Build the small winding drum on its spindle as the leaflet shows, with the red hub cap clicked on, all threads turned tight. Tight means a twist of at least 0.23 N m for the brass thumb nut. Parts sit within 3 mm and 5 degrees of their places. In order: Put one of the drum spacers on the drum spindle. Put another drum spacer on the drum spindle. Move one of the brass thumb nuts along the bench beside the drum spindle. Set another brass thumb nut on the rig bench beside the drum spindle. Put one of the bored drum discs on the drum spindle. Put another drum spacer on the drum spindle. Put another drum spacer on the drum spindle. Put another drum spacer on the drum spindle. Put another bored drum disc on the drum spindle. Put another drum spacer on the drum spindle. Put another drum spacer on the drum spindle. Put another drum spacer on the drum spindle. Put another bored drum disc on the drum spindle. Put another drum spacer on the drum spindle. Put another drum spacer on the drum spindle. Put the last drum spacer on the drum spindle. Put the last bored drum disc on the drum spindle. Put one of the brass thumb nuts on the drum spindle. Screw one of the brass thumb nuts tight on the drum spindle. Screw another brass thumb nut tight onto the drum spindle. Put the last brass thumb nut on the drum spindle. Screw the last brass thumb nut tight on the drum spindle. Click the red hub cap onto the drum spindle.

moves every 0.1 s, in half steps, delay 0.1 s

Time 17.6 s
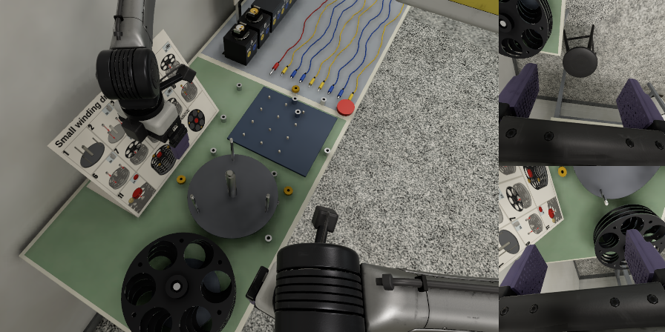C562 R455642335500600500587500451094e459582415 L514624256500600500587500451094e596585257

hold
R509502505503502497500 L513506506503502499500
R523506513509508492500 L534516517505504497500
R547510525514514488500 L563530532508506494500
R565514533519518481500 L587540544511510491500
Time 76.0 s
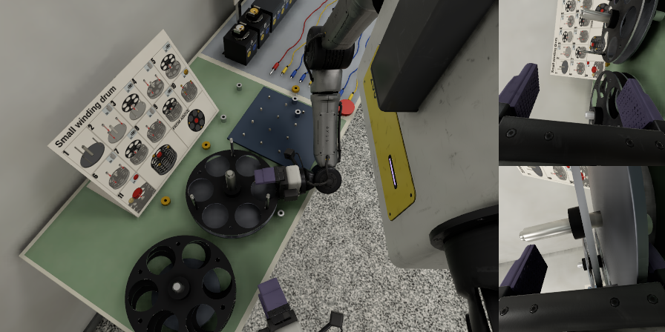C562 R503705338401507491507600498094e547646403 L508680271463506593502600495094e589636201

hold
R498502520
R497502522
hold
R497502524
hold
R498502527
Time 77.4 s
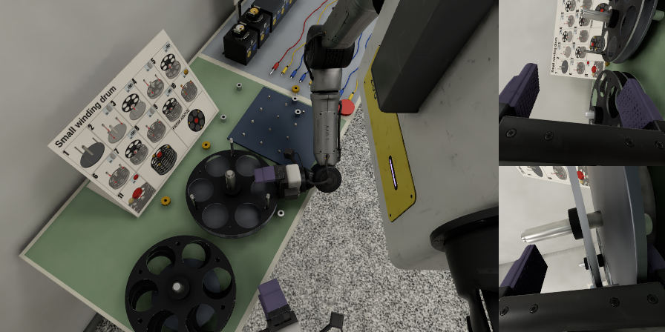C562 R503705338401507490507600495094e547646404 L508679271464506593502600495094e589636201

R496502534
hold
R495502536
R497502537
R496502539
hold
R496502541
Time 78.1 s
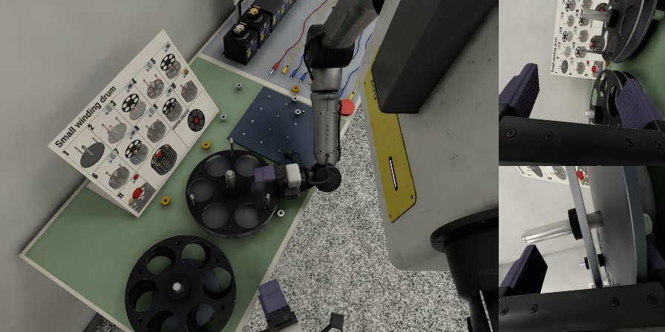C562 R503705339401507489507600494094e547645405 L508679270463506593502600495094e589636201

hold
R495502542
hold
R495502544
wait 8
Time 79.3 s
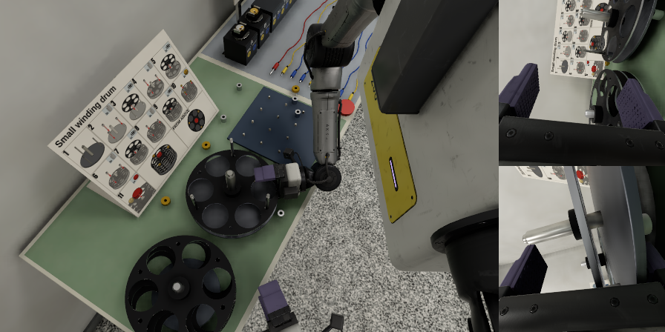C562 R503705339401507489508599493094e547645405 L508679270464506593503600495094e589636201

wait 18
R495502544
hold
R494502546
hold
R495502549
hold
hold
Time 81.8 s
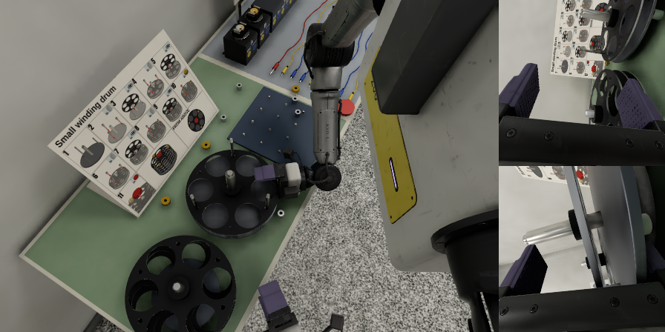C562 R503705339401507489508599493094e547645405 L508679270464506593503600495094e589636201

R495502551 L500502515502500501500
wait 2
R494502553
L499500516
hold
R493502555
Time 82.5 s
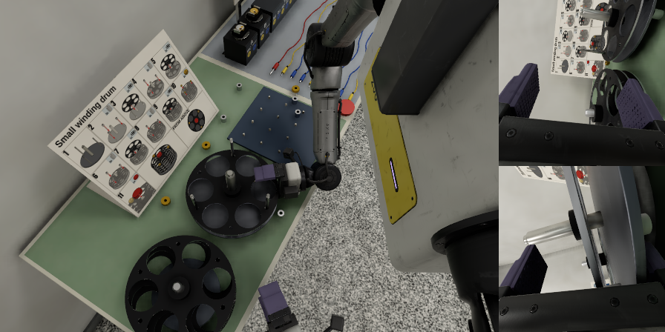C562 R503705339401507488508599492094e547645406 L508679270463506593502600495094e589636201

hold
R493502556
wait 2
R494502559 L498502518
hold
R494500561
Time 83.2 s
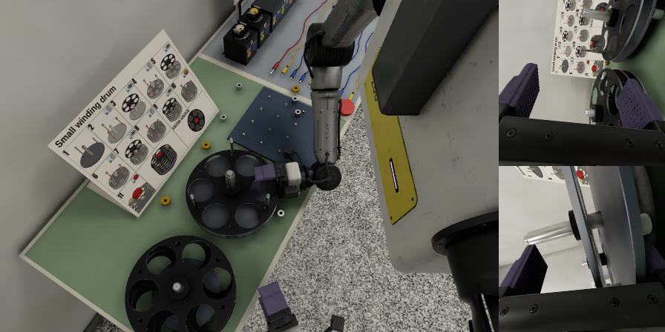C562 R503705339401506488507599491094e547645406 L508679269463506593502600495094e589636201

hold
hold
hold
hold
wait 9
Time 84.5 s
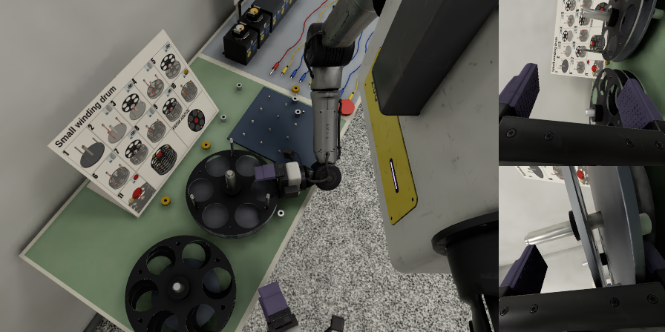C562 R503705339401506488507599491094e547645406 L508679269463506593502600495094e589636201

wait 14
R492500560
hold
hold
hold
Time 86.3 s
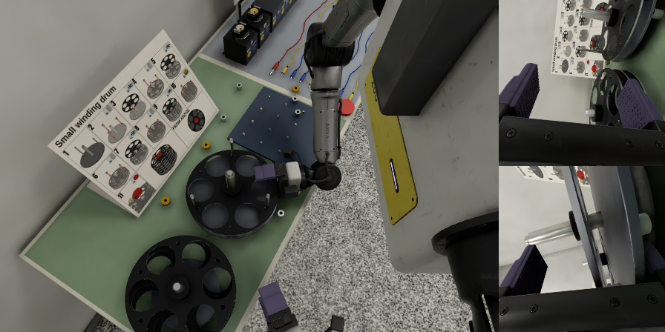C562 R503705339401506488507599491094e547644406 L508679269463506593502600495094e589636201

R491500562
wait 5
R492500565
hold
hold
hold
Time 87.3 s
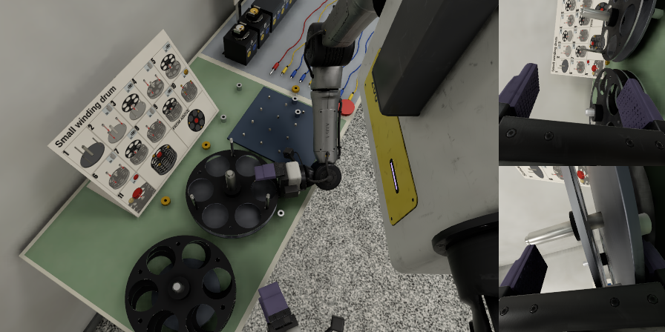C562 R503704339401506488507599491094e547644406 L508679269463506593502600495094e589636201

hold
hold
hold
R492502567
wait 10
R492502567
hold
hold
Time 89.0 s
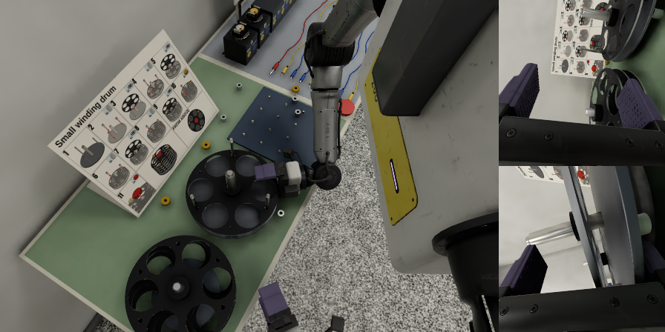C562 R503704340401506488507599490094e547644406 L508679269463506593502600495094e589636201

hold
hold
hold
hold
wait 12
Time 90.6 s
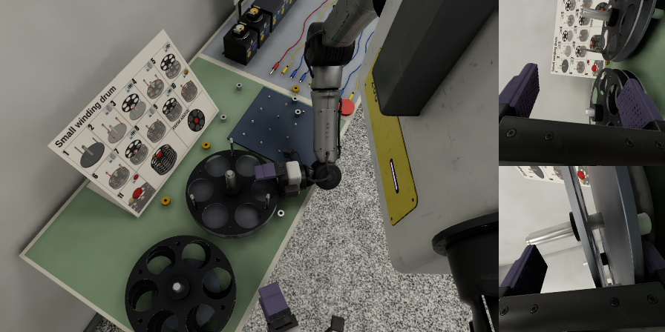C562 R503704340401506488507599490094e547644406 L508679269463506593502600495094e589636201

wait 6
R492502567
hold
hold
hold
hold
R494502567
hold
hold
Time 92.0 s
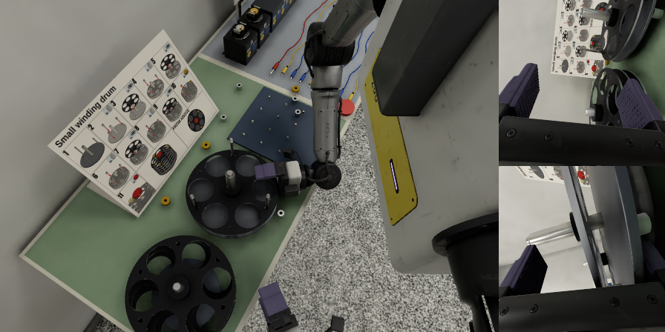C562 R503704340401506488507599490094e547644407 L508679269463506593502600495094e589636201

hold
hold
hold
hold
R496502566
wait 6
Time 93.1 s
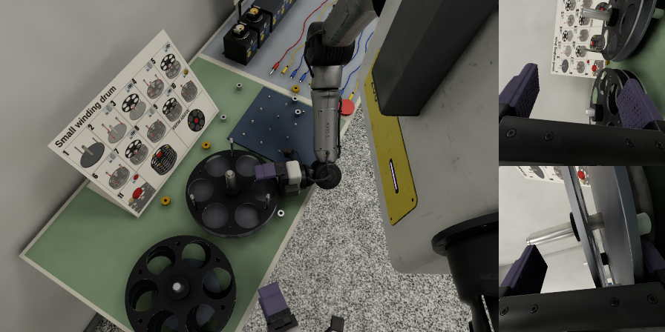C562 R504704340401506488507599490094e547644407 L508679269463506593502600495094e589636201

R498504566
hold
hold
hold
hold
R498504566
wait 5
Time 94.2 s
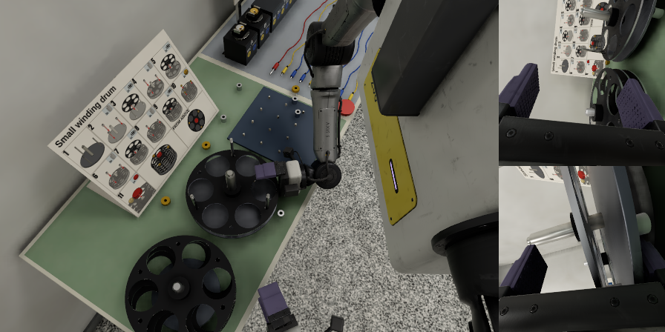C562 R504704340401505488507599490094e547644407 L507679269463506593502600495094e589636201

hold
hold
hold
hold
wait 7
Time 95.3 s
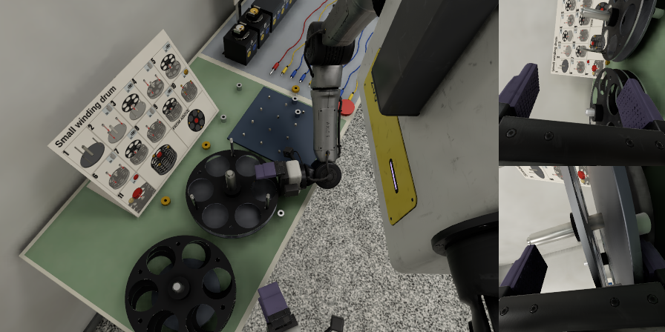C562 R504704340401505488507599490094e547644407 L508679269463506593502600495094e589636201

hold
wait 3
R499504565
Re497490518
R501504565
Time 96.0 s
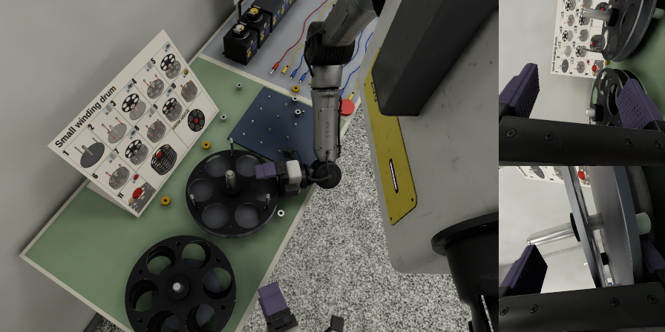C562 R504704340401505488507599490094e547644407 L508679269463506593502600495094e589636201

hold
hold
hold
hold
hold
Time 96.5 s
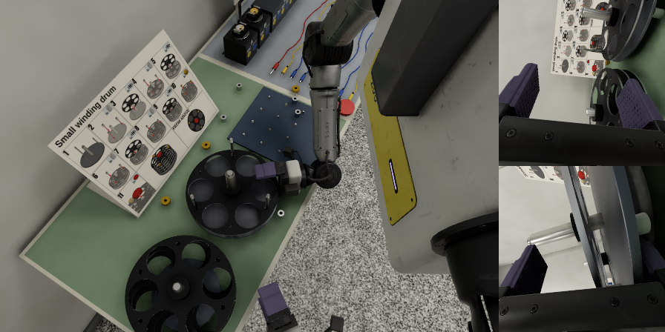C562 R504704340401505488507599490094e547644407 L507679269463506593502600495094e589636201

hold
hold
hold
R503504564
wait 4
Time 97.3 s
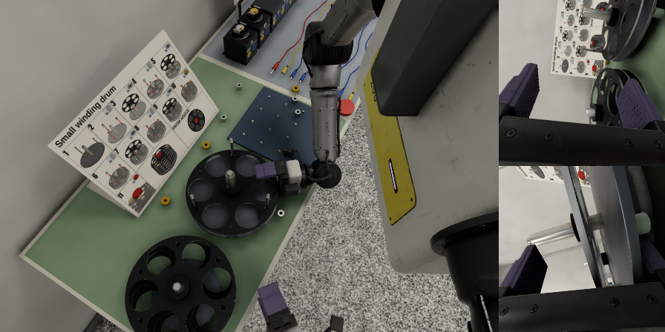C562 R504704341401505488507599490094e547644407 L507679269463506593502600495094e589636201

R503504564
hold
hold
hold
R505504564
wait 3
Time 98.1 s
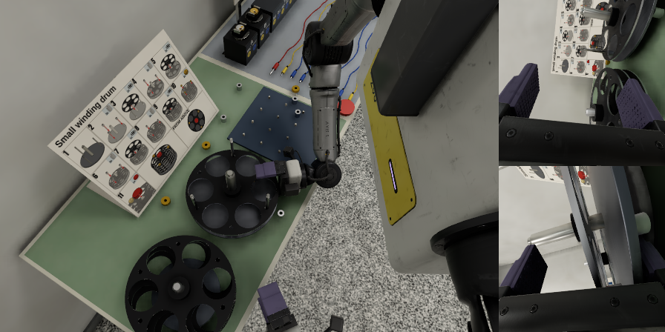C562 R504704341401505487507599490094e547644407 L507679269463506593502600495094e589636201

hold
hold
R506504563
hold
hold
R508504563
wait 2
